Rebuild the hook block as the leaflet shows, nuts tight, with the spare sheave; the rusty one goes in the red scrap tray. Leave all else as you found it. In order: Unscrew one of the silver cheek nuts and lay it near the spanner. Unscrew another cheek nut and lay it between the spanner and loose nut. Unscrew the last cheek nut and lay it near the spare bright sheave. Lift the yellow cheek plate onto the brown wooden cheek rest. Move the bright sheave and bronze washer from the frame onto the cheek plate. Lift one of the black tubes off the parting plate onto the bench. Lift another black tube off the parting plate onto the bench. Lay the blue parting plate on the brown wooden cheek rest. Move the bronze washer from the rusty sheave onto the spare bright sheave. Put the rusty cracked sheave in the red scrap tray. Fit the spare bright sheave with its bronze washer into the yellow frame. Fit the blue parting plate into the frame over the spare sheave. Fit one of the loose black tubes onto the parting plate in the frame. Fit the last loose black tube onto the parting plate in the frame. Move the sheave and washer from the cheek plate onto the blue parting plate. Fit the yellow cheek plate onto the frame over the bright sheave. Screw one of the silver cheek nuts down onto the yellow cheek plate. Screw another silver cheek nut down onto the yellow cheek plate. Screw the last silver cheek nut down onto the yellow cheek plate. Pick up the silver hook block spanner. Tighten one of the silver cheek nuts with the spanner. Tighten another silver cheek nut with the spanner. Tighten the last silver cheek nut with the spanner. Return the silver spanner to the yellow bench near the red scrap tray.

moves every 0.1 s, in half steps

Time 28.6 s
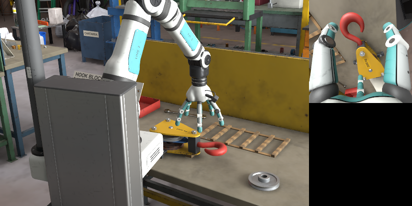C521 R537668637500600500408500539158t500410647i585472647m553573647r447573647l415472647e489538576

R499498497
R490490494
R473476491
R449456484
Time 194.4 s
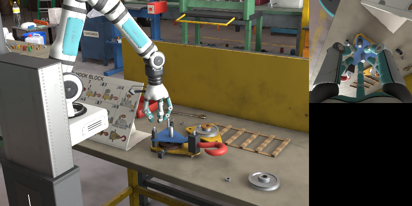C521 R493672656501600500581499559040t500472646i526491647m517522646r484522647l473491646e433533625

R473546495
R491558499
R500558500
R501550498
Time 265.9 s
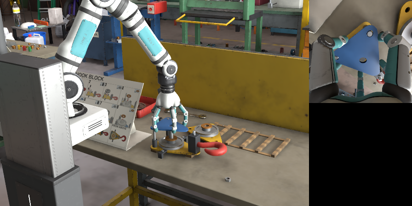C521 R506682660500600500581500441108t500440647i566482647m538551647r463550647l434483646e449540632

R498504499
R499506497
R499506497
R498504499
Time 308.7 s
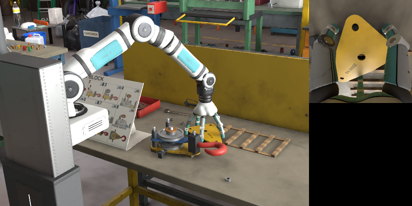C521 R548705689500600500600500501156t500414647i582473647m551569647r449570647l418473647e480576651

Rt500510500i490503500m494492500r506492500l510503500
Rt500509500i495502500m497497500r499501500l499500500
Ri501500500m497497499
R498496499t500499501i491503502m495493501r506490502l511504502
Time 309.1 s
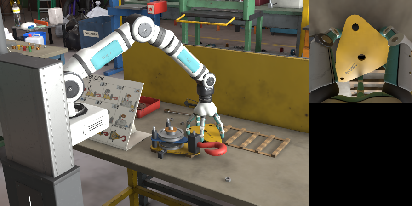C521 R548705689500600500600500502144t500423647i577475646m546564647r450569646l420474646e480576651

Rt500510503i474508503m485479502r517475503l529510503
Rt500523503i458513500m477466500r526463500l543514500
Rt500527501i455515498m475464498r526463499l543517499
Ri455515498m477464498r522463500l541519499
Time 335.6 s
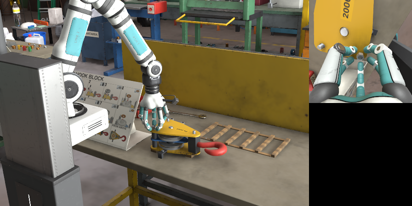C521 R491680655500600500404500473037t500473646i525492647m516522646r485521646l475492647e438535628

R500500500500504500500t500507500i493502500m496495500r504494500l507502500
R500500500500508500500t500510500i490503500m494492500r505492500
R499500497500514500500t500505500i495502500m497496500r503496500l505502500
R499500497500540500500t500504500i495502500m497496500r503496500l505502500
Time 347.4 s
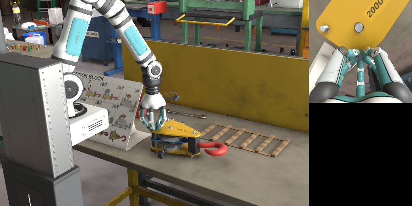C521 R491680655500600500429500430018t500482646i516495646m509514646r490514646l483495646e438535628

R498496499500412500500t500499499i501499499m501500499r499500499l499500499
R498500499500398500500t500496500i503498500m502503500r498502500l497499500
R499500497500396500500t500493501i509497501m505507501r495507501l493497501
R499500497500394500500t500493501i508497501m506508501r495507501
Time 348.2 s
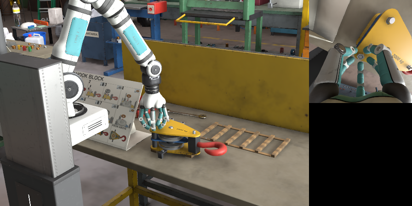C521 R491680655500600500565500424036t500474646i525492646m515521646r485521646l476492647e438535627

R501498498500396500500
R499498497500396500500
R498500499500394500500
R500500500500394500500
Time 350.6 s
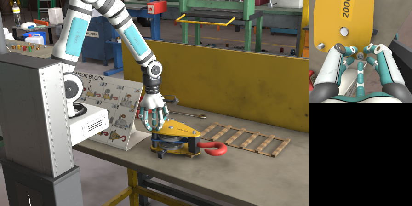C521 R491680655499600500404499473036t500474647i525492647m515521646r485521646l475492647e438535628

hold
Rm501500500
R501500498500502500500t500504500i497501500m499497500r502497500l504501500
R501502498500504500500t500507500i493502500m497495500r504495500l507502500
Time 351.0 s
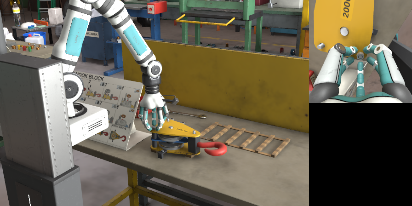C521 R491680655500600500404500473035t500475647i524492647m515521646r485521646l475492647e438535628

R501504498500508500500t500505500i495502500m494492500r504494500l507502500
R498504499500514500500t500505500i495502500m497497500r503496500
R498502499500540500500t500504500i495502500m497496500r503496500l505502500
R499500497500576500500t500502499i496501499m499498499r502498499l503501499
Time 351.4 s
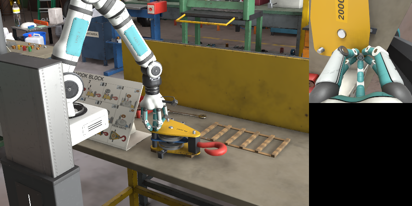C521 R491681655500600500401500488021t500482647i518494647m511515646r489515647l482494647e439535628

R499500497500598500500t500507497i490503495m494491495r506492495l510503495
R498500499500604500500t500511494i485506491m490487491r509487491l516505491
R498498499500606500500t500513493i484506490m490487490r509486490l517504489
R499498497500606500500m491488491r508487491l516503490
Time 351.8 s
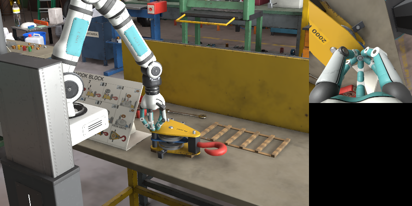C521 R491681655500600500419500559015t500483646i515495645m509512645r492513645l485496646e439535628

R501498498500606500500m491489492
R499498497500606500500t500511494i486505492l516502491
R499498497500606500500l516501491
R498498499500606500500
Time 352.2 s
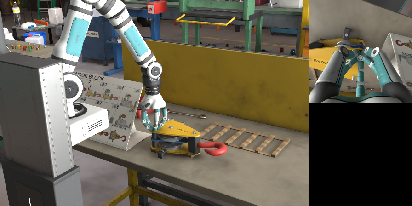C521 R491681655500600500485500599015t500484646i515495645m509512645r492513645l485497645e439535628

R498498499500606500500
R499498497500606500500
R499496497500606500500
R499496497500606500500m491488491r507487492l516501491
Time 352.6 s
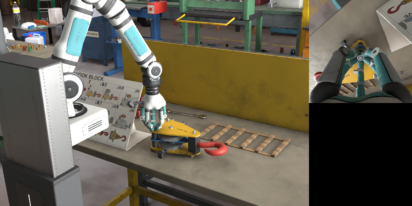C521 R491681655500600499560501580015t500484646i515495646m509512645r492513645l485496645e439535628

R499496497501606498500
R499496497501606498500
R499498497500604500500
R499498497500604500500
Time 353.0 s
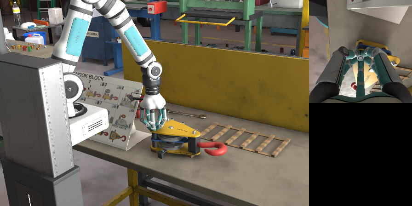C521 R491681655500600500599500515015t500484646i515495646m509512645r492513645l485496645e439535628

R499496497501606498500r506486492l517500491
R499496497501606498500
R499496497500606500500
R498498499500606500500
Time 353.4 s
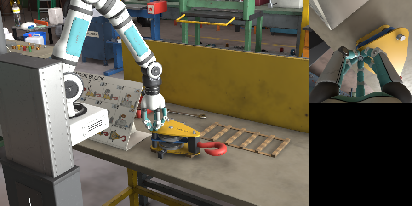C521 R491681655500600500580500441015t500484646i515495646m509512645r492512645l485496646e439535628

R498498499500606500500
R499498497500606500500
R499498497500606500500
R498498499500606500500
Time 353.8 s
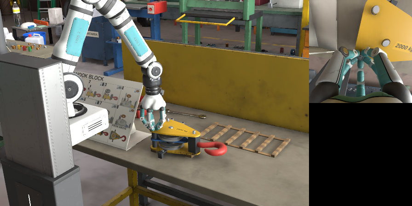C521 R491681655499600500515500401015t500484646i515495646m509512645r492512645l485496646e439535628

R498498499498606499500
R498498499498606499500
R498498499500606500500
R499498497500594500500
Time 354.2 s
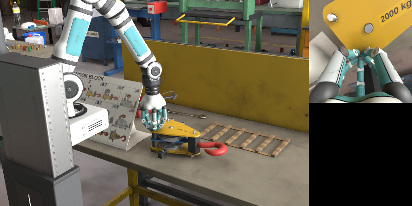C521 R491681655500600500440500420015t500484646i515495646m509512645r492512645l485496646e439535628

R499498497500554500500i485504491l517499490
hold
hold
R500494500t500510494i487504492m491490492r505488492l515501491
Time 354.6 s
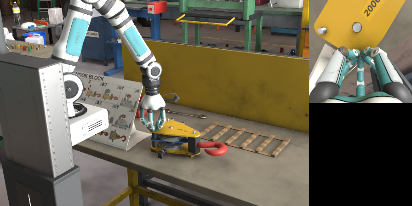C521 R491681655500600501423501436015t500484646i515495646m509512645r491512645l485496646e439535628

R500492500499496502500t500505498i494502497m496495497r503494497l507500497
R500490500500490500500t500499500i500499500m501500500r500501500l500501500
R498488499500478500500i501500500m501500500l499500500
R499490497500446500500m501500499r500501499
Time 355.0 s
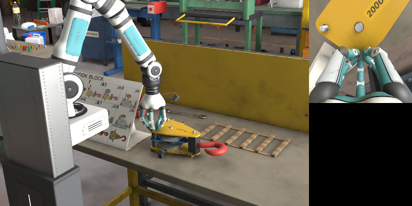C521 R491681655500600500427500432018t500482646i516495646m510513646r491513646l484495646e438535627

R499496497500414500500t500499499i500500499m500500499r499500499l499499499
R500500500500398500500t500498500i502499500m501502500r498502500l498499500
R500500500500394500500t500494500i506498500m504505501r496506501l494498500
R499498497500394500500t500493501i508497501m505507501r495507501l492497501
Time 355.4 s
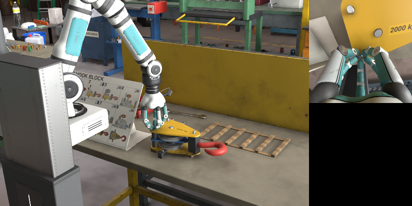C521 R491680655500600500492500400022t500480646i518494646m511514645r489515645l482495646e438535627

R499498497500394500500t500494501m504506501
R499500497500394500500m503505501r497504501
R498500499500394500500l498499500
R498500499500396500500t500499500i501500500
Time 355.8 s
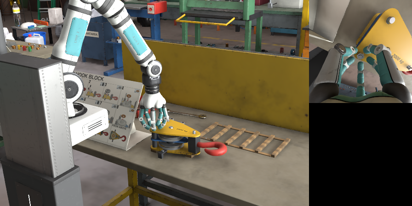C521 R491680655500600500557500418035t500474647i524492647m515520646r485521646l476492647e438535627

R500498500500396500500
R501498498500394500500
R501498498500394500500
R499500497500394500500
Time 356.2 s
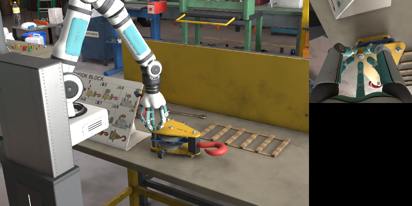C521 R491680655500600500598500482036t500474647i525492647m515521646r485521647l475492646e438535627

R498500499500394500500
R498500499500396500500
R501498498500396500500
R501498498500394500500
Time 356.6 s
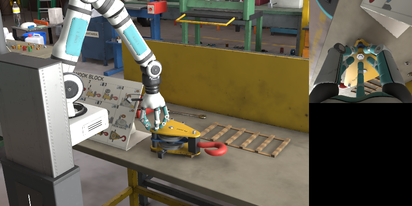C521 R491680655500600500576500564036t500474647i525492647m515521646r485521647l475492646e438535627

R498498499500394500500
R498500499500394500500
R499500497500394500500
R501500498500396500500
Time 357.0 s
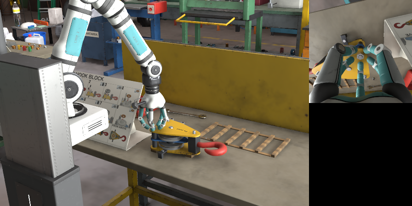C521 R491680655500600500508500600036t500474647i525492647m515521646r485521647l475492646e438535627

R501498498500396500500
R498498499500394500500
R498498499500394500500
R498500499500394500500
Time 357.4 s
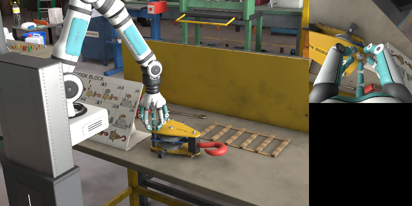C521 R491680655499600500435500576037t500474647i525492647m515521646r485521647l475492646e438535627

R501500498501394498500
R501498498501394498500
R499498497500396500500
R498500499500396500500
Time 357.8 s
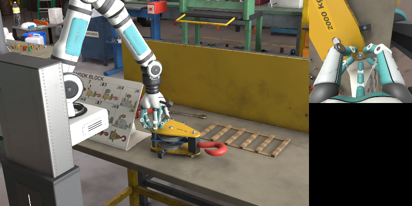C521 R491680655500600500400500508037t500474647i525492647m515521646r485521647l475492646e438535627

R498500499500422500500
R499498497500464500500
R501498498
hold
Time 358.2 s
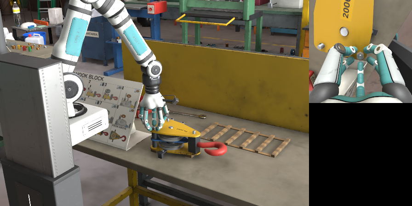C521 R491680655500600500404500473036t500474647i525492647m515521646r485521647l475492646e438535628

Rr500499500
R498500499t500504500i496501500m498498500r502497500l503501500
R498502499500502500500t500507500i493502500m496495500r503496500l506502500
R499504497500508500500t500508500i495502500m494492500r503496500l509503500
R501504498500514500500t500505500i495502500m497496500r503496500l504501500
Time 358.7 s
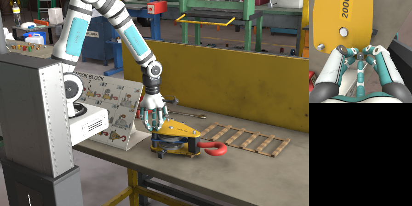C521 R491681655500600500403500476027t500480647i520493647m512517647r487518647l480493647e439535628

R500502500500540500500t500504500i495502500m497496500r503496500l505502500
R498500499500576500500t500501499i497501499m499498499r502498499l502501499
R499500497500598500500t500505497i493502496m495493496r505493495l508503496
R499500497500606500500t500506497i493503495m495493495r505491494l508503495
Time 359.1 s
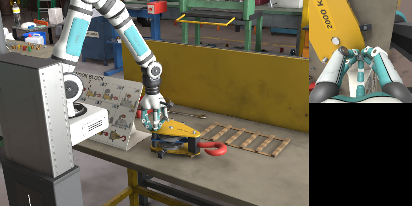C521 R491681655500600500403500524021t500482646i516494646m510513646r489518647l484495646e439535628

R501498498500606500500t500508497i491504495m494492495r506487493l509502495
R501498498501606498500t500508497r503483493l510503495
R501498498501606498500t500508496i490505495m495491495r500479492l511504494
R501498498500606500500t500509495i490506494r495475491l513505493
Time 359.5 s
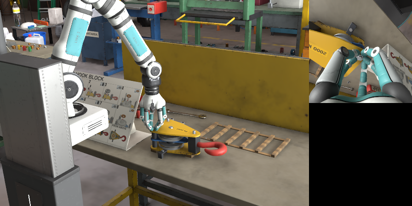C521 R490681655500600500448500585021t500483646i515495645m508513645r499523646l484495646e439535628

R503498499500606500500t500510495i490506494m495490494r493474491l515506491
R501498498500606500500t500511494i487505492m494488492r506488493
R501498498500606500500i485505491m493486491r512491492l515506491
R501498498500606500500t500511494i484504490m492485490r516495492l515505491
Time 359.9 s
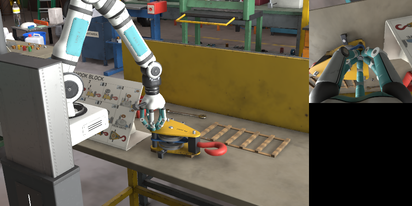C521 R491681655500600500524500597015t500484646i515495646m509513645r491512645l485496645e439535628

R499498497500606500500
R498498499500606500500r514493492l515502491
R498498499500606500500m489487490l515500492
R500498500500606500500i484507490m487488490r512492492l515498492
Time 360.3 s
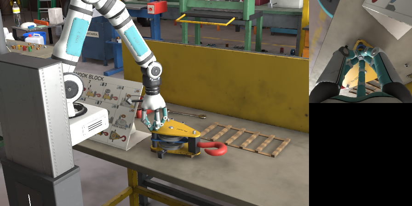C521 R491681655500600500586500552015t500484646i515493646m512511645r496515644l486499645e439535628

R500498500500606500500
R500498500500606500500m486489490r509492493l515496492
R500498500501606498500m485490490l516495492
R500498500501606498500
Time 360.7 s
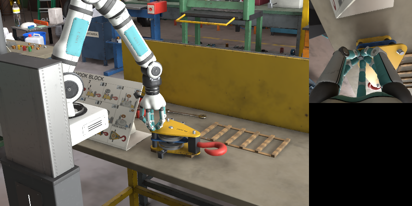C521 R491681655500600500599500485015t500484646i515493646m511511645r497515644l486499645e439535628

R500498500500606500500i485508490r509492493l516494492
R500498500500606500500
R501498498500606500500
R501498498500606500500m485490490l516493491
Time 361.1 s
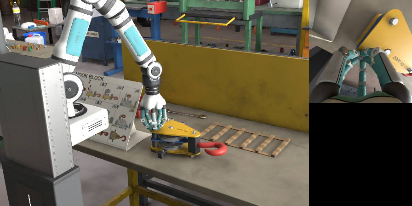C521 R490681655500600500559500420015t500484646i515494646m511511645r497515644l486498645e439535628

R501498498500606500500
R501498498501606498500
R501498498501606498500t500510494i486506492m485492491r507493495l515492493
R501498498500606500500l516492492
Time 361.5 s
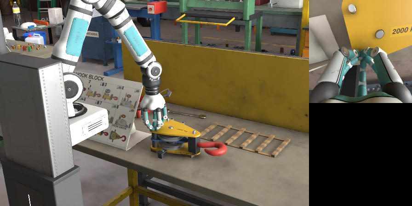C521 R491681655500600500485500401015t500485646i514494645m511511645r499515643l485496645e439535628

R498498496499606502500t500506497i493505496m486494493r501493497l510501495
R493500496499592502500i496503497m486493492r500490496l506511495
R492504498499554502500t500501500i500501499m496497497r492492499l502509498
R491504499i498501499m495496497r494491499l504508497
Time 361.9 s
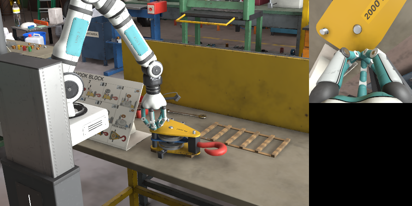C521 R492680655500600500424500436011t500488644i509496642m509509644r501515643l488491644e439535628

Rt500502499i497502498m494496497r495490498l506508496
Rt500504498i495503497m493495496r496489497l508508495
Rt500502499i497502498m494497497r497492498l507506496
R493502500500496500500t500497500i502500500m497502499r494496500l501504498
R493500500500492500500t500490502i511498503m503509501r489503502l492501501
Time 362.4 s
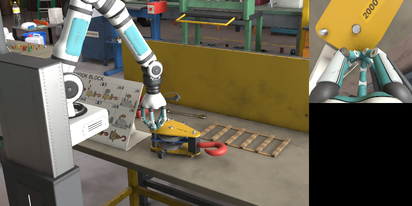C521 R491680655501600500423501436012t500488644i510496643m510508644r500516643l488490644e438535628

R493498500499488502500t500486502i515496503m505513502r487507503l488499502
R496496500499472502500i513497504m506513503r488507503l488500503
R498498499500438500500t500494501i507498502m504507502r492505502l492500502
R499498497502408501500i503499501r496501501
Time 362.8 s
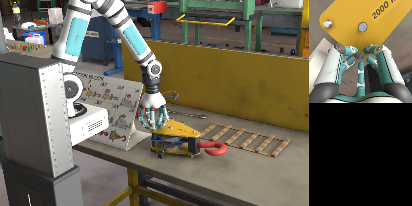C521 R491680655500600500441500419036t500474646i524492647m515521646r486522646l476491647e438535628

R499498497502396501500
R499498497500394500500
R498500499500394500500
R500500500500394500500
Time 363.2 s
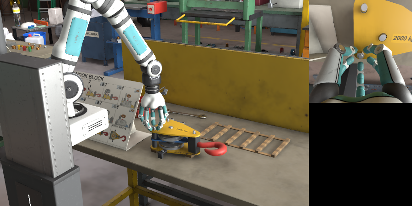C521 R491680655500600500515500401037t500473646i525492647m515521647r485522647l475492647e438535627

R501500498500396500500
R499500497500396500500
R498498499500394500500
R500498500500394500500
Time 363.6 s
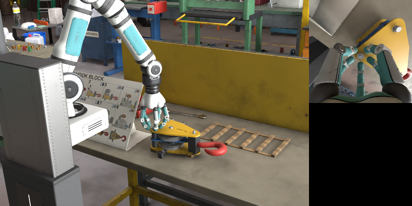C521 R491680655500600500581500441037t500473646i525492647m515521647r485522647l475492647e438535627

R501500498500394500500
R499500497500394500500
R499498497500394500500
R498498499500396500500
